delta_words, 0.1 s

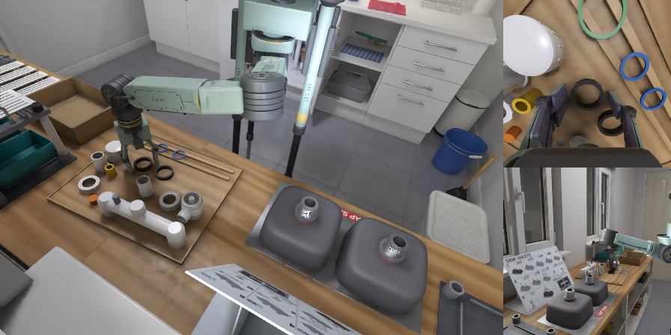R -297 629 614, 0 100 0, 88 0 47, 68. Base. Camera 659, 5 72 69, 100 -7 0

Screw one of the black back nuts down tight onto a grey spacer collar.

R down 2 tipaway 0 close 24 B500500500
